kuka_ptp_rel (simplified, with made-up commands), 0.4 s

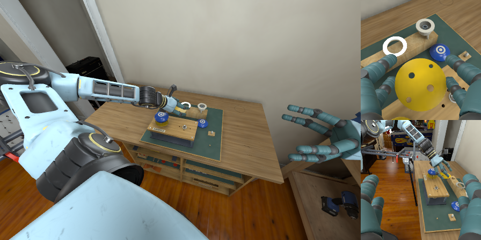R joints 46 25 -20 93 119 -90 33, 445 -43 370, -30 94 -16, 94 32 8, 112, tips 19 -66 131, 19 66 131, -19 66 131, -19 -66 131. L joints 27 106 -48 127 -130 22 -42, 490 378 186, 75 -12 -65, -17 -99 0, 65, tips 19 41 131, 19 -40 131, -19 -44 131, -19 44 131. Torso joints 790. Camera 114 53 611, 52 45 -73, 65 -76 0

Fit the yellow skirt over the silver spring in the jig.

R: PTP_REL {A1 0.08, A2 -0.01, A3 0.01, A4 -0.08, A5 0.03, A6 -0.03, A7 0.02}
L: PTP_REL {A1 -22.87, A2 12.87, A3 14.12, A4 1.55, A5 23.97, A6 -19.64, A7 -24.35}
L: GRIP(65.9)
L: SET_middle({middle_x 0.0, middle_y 2.9, middle_z 0.0})
L: SET_ring({ring_x 0.0, ring_y -2.3, ring_z -0.1})
